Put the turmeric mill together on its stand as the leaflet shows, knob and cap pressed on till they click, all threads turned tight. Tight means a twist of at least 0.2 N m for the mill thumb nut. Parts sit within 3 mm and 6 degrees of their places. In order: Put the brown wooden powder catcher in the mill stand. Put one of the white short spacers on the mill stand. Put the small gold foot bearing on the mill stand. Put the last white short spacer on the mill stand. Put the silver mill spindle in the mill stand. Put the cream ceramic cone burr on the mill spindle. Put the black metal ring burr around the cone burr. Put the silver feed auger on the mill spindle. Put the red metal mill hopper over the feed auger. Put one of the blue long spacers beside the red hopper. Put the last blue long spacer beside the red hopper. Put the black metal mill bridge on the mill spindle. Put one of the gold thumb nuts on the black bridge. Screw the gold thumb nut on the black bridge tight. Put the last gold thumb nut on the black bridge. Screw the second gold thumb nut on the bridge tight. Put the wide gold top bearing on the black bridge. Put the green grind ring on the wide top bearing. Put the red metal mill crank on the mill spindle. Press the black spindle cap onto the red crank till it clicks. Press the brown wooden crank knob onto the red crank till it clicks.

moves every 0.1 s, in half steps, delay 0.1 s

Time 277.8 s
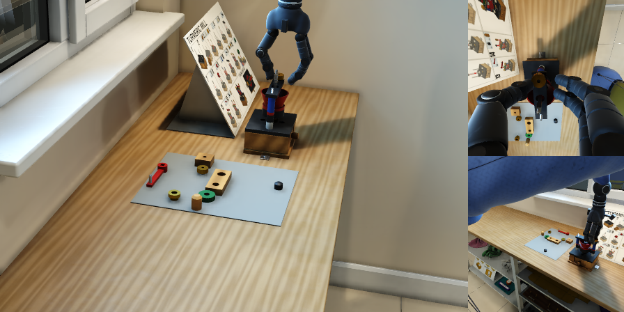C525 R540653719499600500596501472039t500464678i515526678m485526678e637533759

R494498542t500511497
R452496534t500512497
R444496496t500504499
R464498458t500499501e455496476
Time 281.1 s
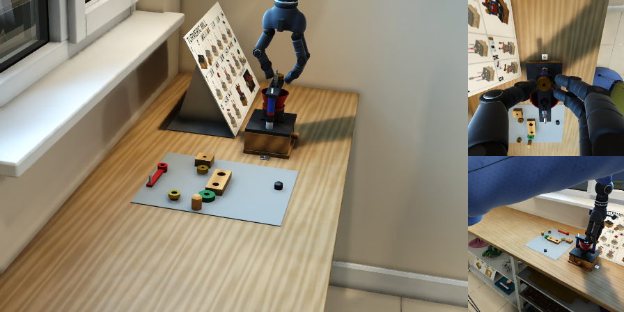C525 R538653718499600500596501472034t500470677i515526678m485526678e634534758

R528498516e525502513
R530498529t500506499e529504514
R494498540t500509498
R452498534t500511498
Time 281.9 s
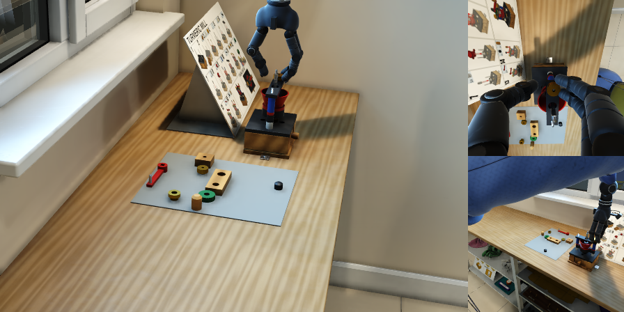C525 R533653720501600500596500473035t500473676i515530678m485531679e630533756

R532496456
R555496468i500493499m500498500
R542496502i500497500m500501500
R514496532i500499500
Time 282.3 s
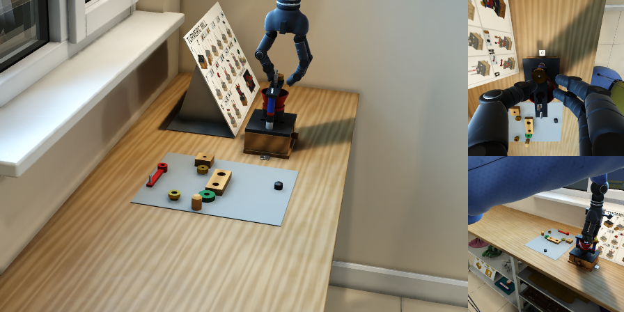C525 R540653714499600500596501473035t500468677i515526678m485525678e634533758

R516498546
R525500545t500508499i500501500
R494498542t500511498e503504503
R450496534t500512498e462500482
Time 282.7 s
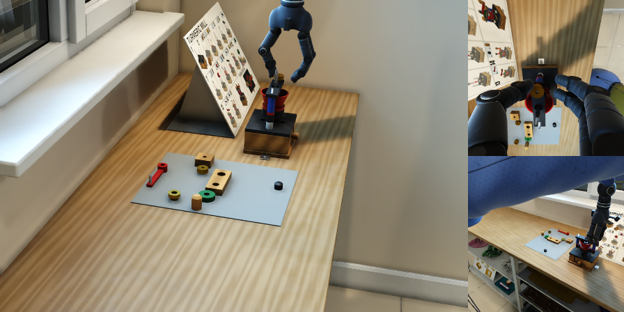C525 R541653724499600500596501473033t500471677i515526678m485526678e638534760

R442496495t500503499e446496473
R464498458t500499500
R484496444t500497501
R497496454m500488498
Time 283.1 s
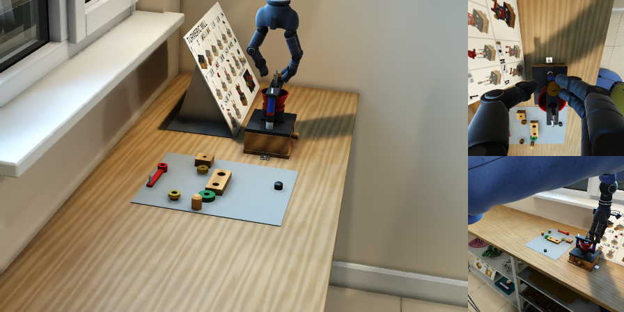C525 R533653720500600500596500473035t500473676i515531679m485531679e630533756

R512496483i500495499
R524498510i500492499m500498500
R520498515i500493499m500501500
Ri500497499
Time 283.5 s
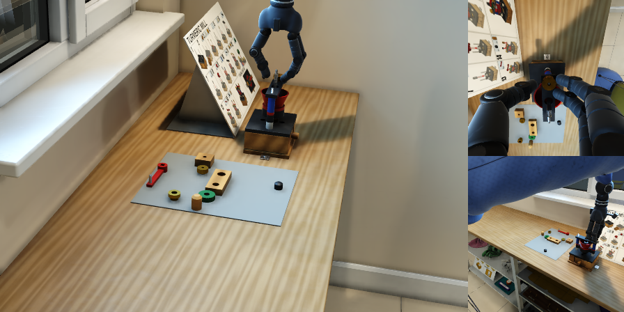C525 R536653720500600500596500473031t500472677i515526678m485525678e632533757

R503496497i500500499
Ri500501500
hold
hold
hold
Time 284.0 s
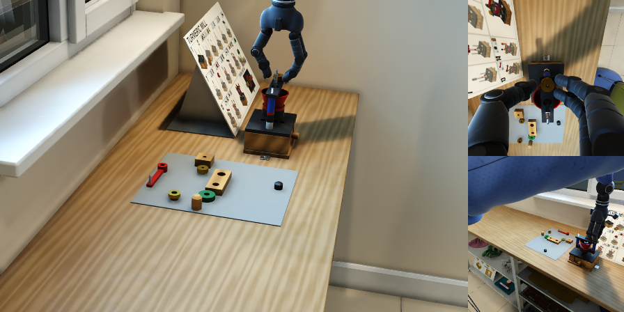C525 R536653720500600500596500472031t500472677i515526678m485526678e633533757

R503496499
hold
hold
R501498498
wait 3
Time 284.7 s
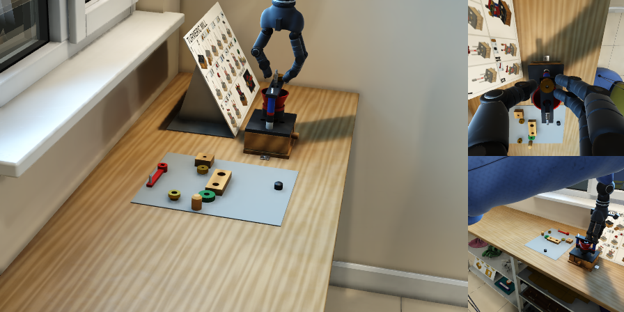C525 R536653720500600500596500472032t500472677i515526678m485526678e633533757

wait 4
R501496496
hold
hold
hold
R499498496500458500500
R499498496500418500500e494484492
R501496496500402500500
R502494494500400500500
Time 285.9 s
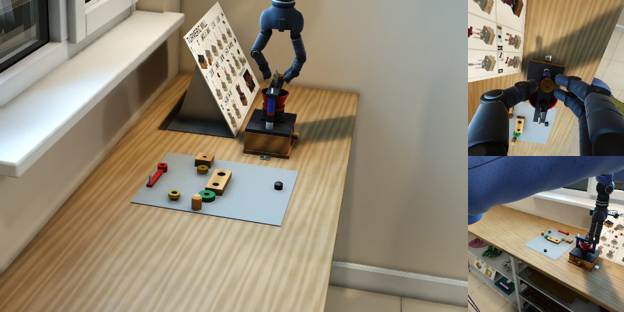C525 R536653720500600500599500511032t500472677i515526678m485526678e632530756

R503496497500426500500e496486492
R501496498500466500500
hold
R501498496t500502500m500499500
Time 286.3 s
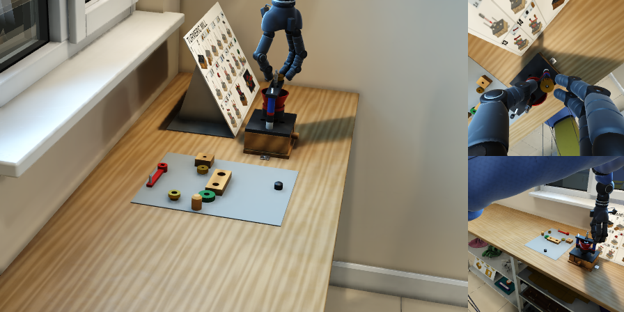C525 R536653719500600500585500552032t500472677i515526678m485526678e631527755

Rt500506500i500495500m500495500
hold
Rt500506500m500495500
Rt500506500i500495500m500495500
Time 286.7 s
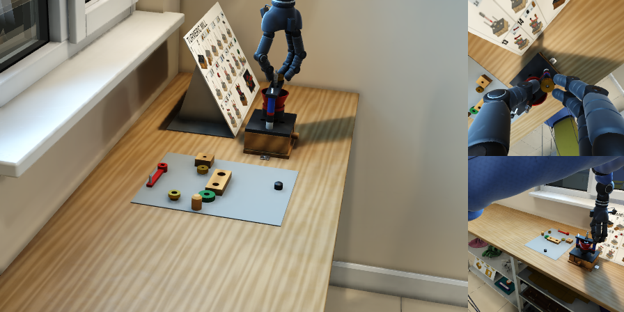C525 R536653719500600500586500552021t500478677i515522678m485522678e631528755

Rt500506500i500495500m500495500
Rt500500499m500495500
Rt500506497i500497498m500496498
Rt500516493i500490496m500489496
Rt500524489i500484493m500484493
Rt500525489i500483494m500483493
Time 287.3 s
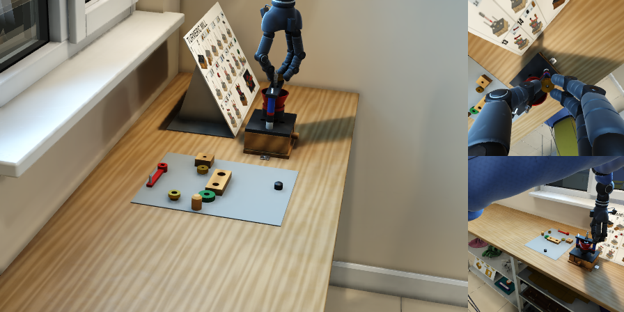C525 R536653719500600500586500552015t500481676i515519677m485519678e631528755

R503496499500526500500m500482493
R503496499500564500500i500484494
R502496501500588500500e502524511
R503496499500596500500
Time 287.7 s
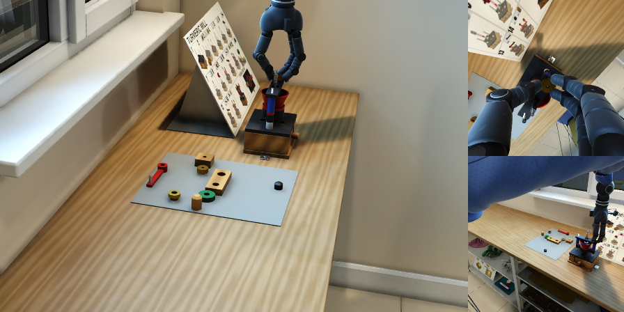C525 R536653719500600500599500515014t500482676i515518677m485519678e632531756

R503496499502598501500
R503496499502598501500e501526509
R503496499500596500500
R503496497500568500500
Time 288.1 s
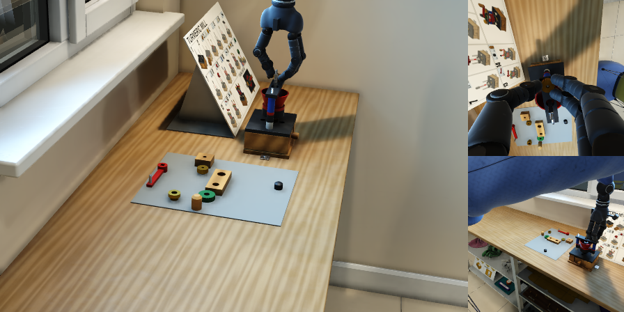C525 R536653720500600500584500446014t500482676i515518677m485518678e633535758

R503496497500530500500
hold
hold
R501492496t500516494i500490496m500489496
R501488496t500504499i500497499m500497499e496492494
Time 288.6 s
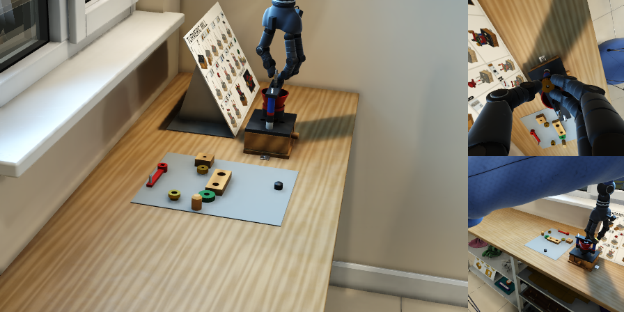C525 R536653720500600500576500435014t500482676i515518677m485518678e633536759

R501488496t500499500i500501500m500501500e499494497
R501488496500494500500t500498500i500502500m500502500
R501492496500460500500t500497499i500503500m500503500
R499496496500424500500t500496500i500504500m500504500
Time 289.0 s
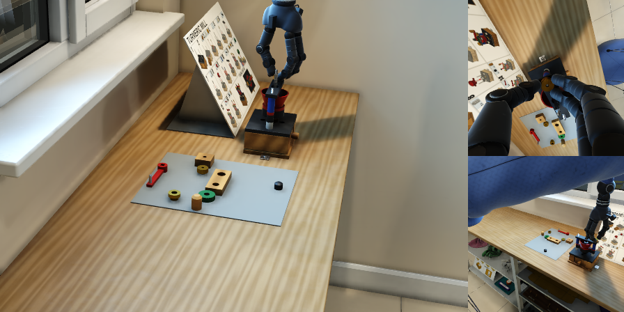C525 R536652720500600500579500439018t500479677i515520678m485520678e633535758

R499498496500408500500t500497500i500503500e494484492
R501498496500404500500t500497500
R501496496500402500500i500501500e493480489
R501496496500404500500i500501500m500501500
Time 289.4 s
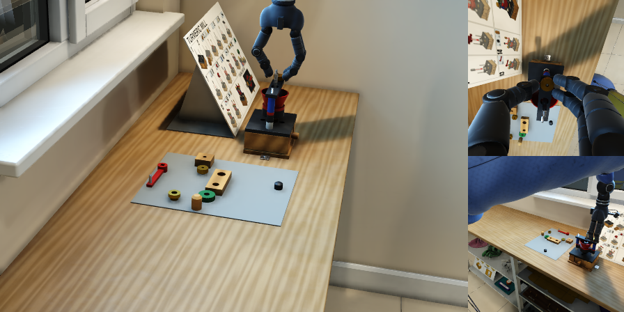C525 R536652720500600500600500503025t500475677i515523678m485523678e632530756

R502496494499412502500i500501500
R503498497499448502500
R501496498500482500500i500501500
hold
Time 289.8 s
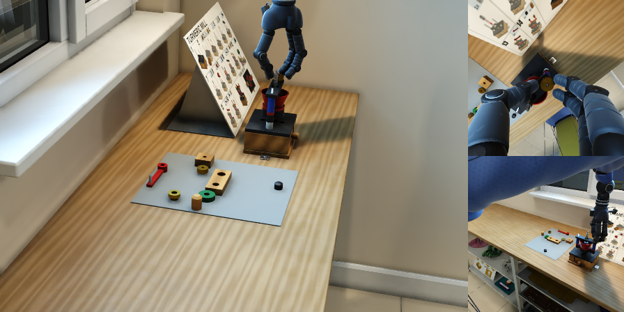C525 R536652719500600500586500551027t500475676i515524678m485524678e632528755

Rt500505500i500496500m500495500
hold
Rm500495500
Rt500505500i500496500m500495500
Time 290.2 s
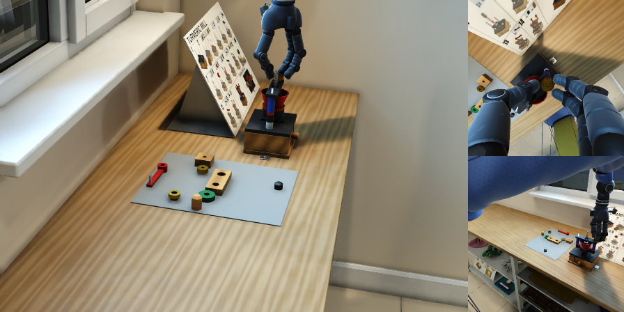C525 R536652719500600500585500552020t500479676i515521678m485520678e632528755

Rt500505500i500496500m500495500
Rt500499500i500496500m500499500
Ri500496500
Rt500507498i500497499m500494498
Rt500517494i500490496m500487495
Rt500519493i500488495m500485495
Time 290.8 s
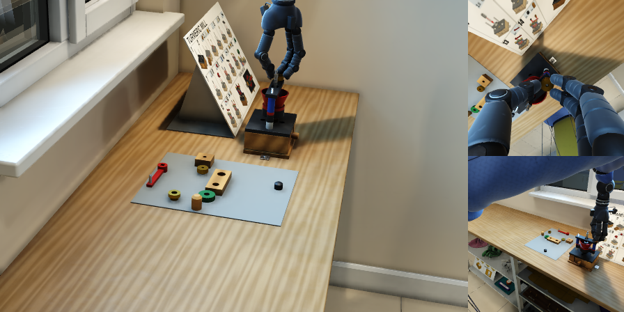C525 R536652719500600500586500552012t500482676i515516678m485517678e632528755

R503500497t500513495i500492497m500489496
R503506497t500506498i500496499m500493498
R501512496i500496498m500493497
R501516496t500503499i500495498
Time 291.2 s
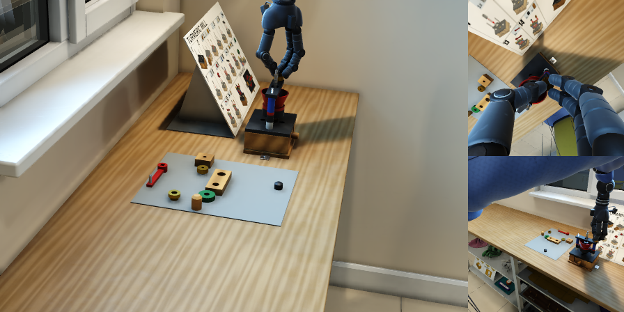C525 R536651719500600500586500552002t500490673i515514677m485515677e632528755

R501520496500510500500t500504499m500492497e494510500
R503520499500544500500t500505498i500494498m500491497
R503520499501580498500i500493498m500490497
R503520499501596498500
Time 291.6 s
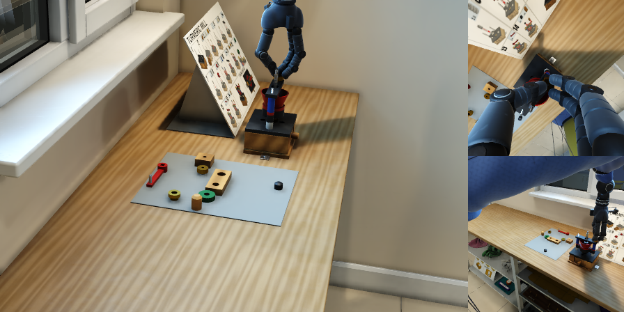C525 R536652719499600500597501524002t500490673i515515676m485516677e632530756

R503520499501598498500t500507497i500492497m500489496e497530509
R503520499500598500500e499530510
R503520499500600500500t500508497i500491497m500488496e501532511
R503520499500588500500
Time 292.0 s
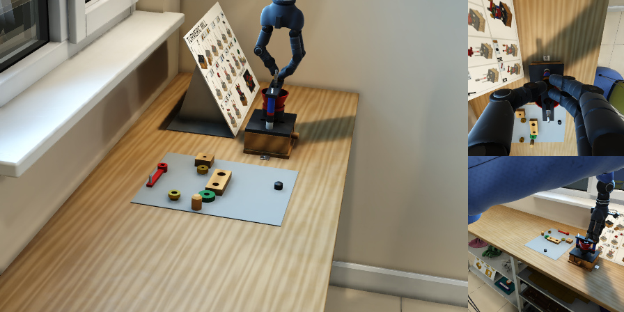C525 R536652720499600501589501454002t500490673i515515676m485516677e633534758

R501520496499552497500t500510496i500489496m500486495
R501520496
hold
Rt500512495i500488495m500485494
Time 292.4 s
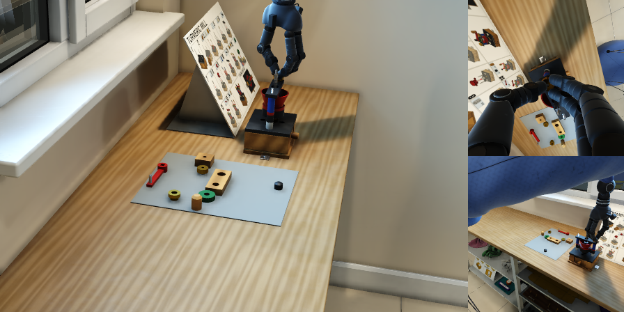C525 R536652720500600500577500436002t500490673i515515676m485516677e633535758

hold
Rt500513494i500487495m500483494
R501516496t500512495m500484494
R501508496t500504499i500494498m500491497
R501502496t500491502i500504500m500502499
R501500496t500484504i500510502m500508501
R501500496499492502500t500482504i500511502m500510501
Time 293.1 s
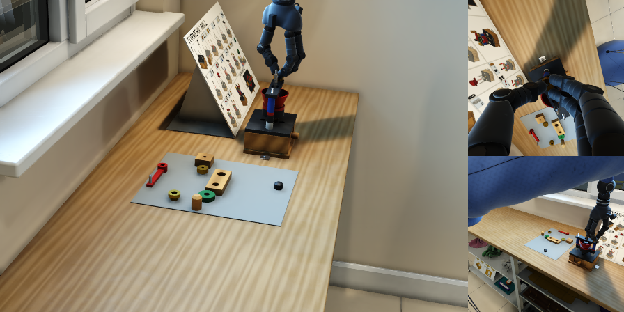C525 R536652720500600500577500436007t500488672i515517677m485517677e633535758

R501500496499454502500t500481505i500509502
R501498496500420500500t500492501i500503500m500504500e496486494
R500496494500406500500t500499500m500501500
R500496494500404500500t500503500
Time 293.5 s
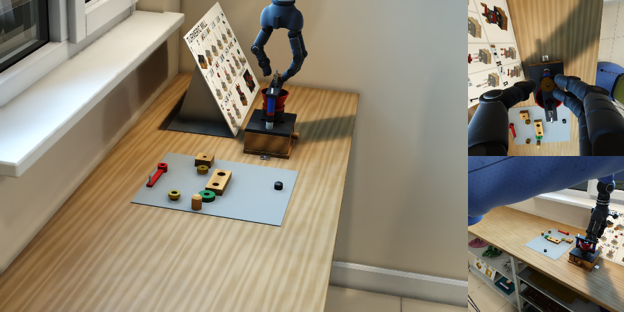C525 R536652720500600500598500480031t500471677i515525678m485525678e632532757

R501496496500404500500t500503500e496484492
R503496497500404500500
R502498494499418502500e498486493
R501498496500456500500
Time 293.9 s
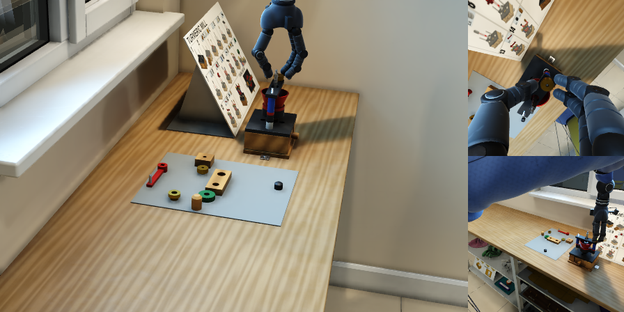C525 R536652719500600500589500546029t500474677i515524678m485525678e632528755

R501496498500486500500
hold
Rt500505500i500495500m500495500
hold
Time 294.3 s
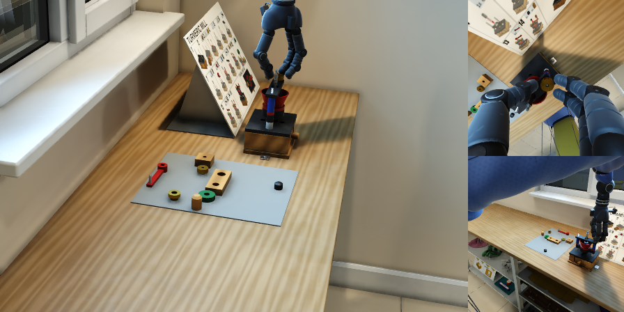C525 R536652719500600500585500552027t500475677i515524678m485524678e632528755

Rt500505500m500495500
Rt500505500i500495500m500495500
Rt500505500i500495500m500495500
Rt500501500m500495500
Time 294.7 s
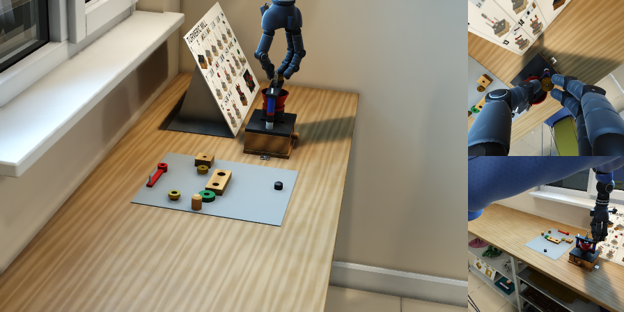C525 R536652719500600500586500552016t500480677i515518678m485519678e632528755

Rt500503499i500499500m500498500
Rt500512495i500492497m500492497
Rt500521491i500486494m500485494
hold
R503502497t500513495i500490497m500489496
R501508496i500491497
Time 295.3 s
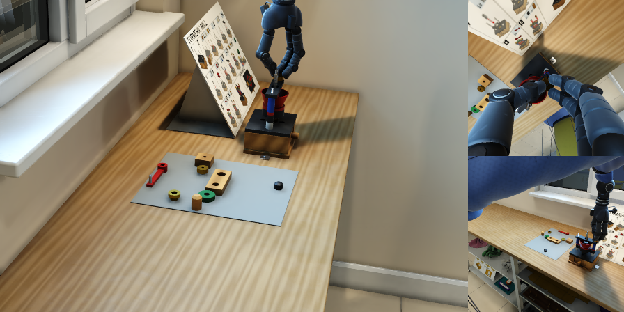C525 R536651719500600500586500552002t500490673i515514677m485515677e632527755

R501512496t500508497
R501518496t500509496i500490496m500489496
R501520498500516500500
R501520498500552500500t500510495i500489495m500488495
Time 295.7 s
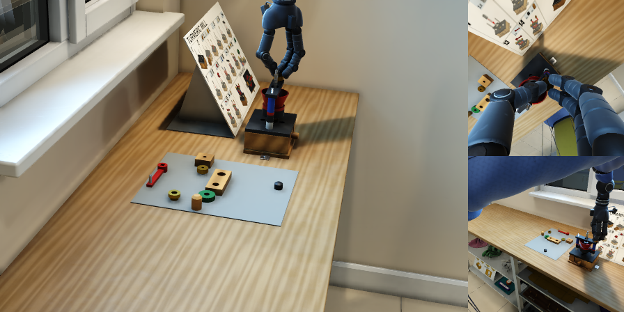C525 R536651719499600500586500551002t500490673i515514677m485515677e632528755

R503520499501584498500e497530509
R503520499499598497500t500511495i500488495m500485494e497532509
R504520495499600497500e498536512
R505520493501600498500t500511496i500489495m500482494e498536512
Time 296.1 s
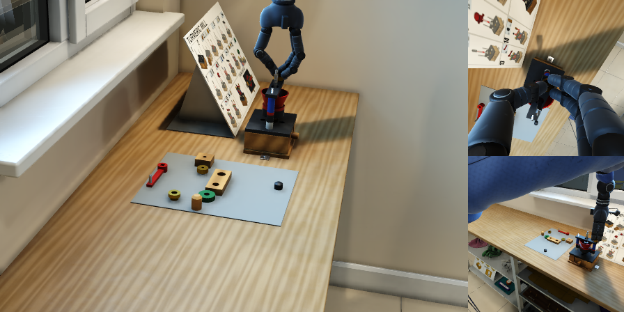C525 R536652720499600500600501494001t500491672i515511676m485519677e633532757

R505520493501602498500t500512495i500490495e497532509
R503520491501584498500
R501518490499544497500t500508497i500496497m500483494
R499518489498516499500t500507498i500497498m500484495
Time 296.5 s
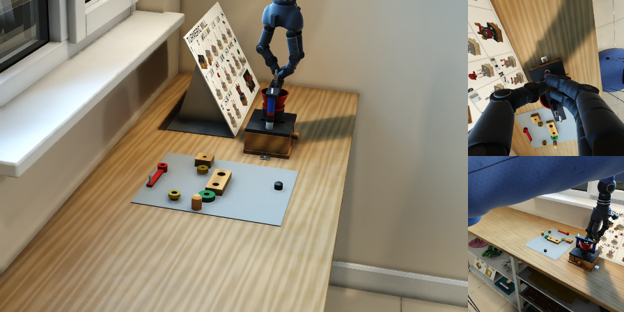C525 R536652721499600501578501437000t500492671i515506675m485520678e633535758

hold
Rt500505499i500499499m500486496
Rt500502501i500502500m500488497
hold
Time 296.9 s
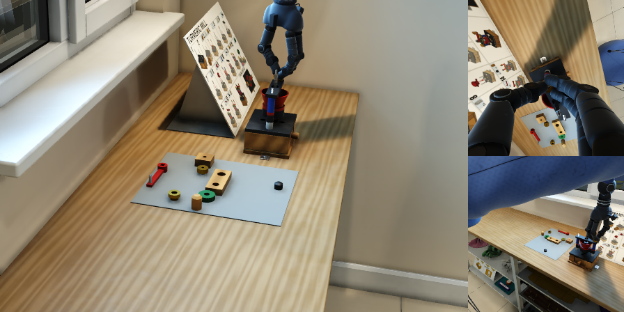C525 R536652721499600500577501436000t500492672i515506675m485520678e634536759

R499516489t500501501i500501500m500493499
R499508489t500501500i500500499m500499500
R499502489t500499500i500501500m500501500
R499496489t500497500i500503500m500502500
R498494487t500495500i500505500m500503499
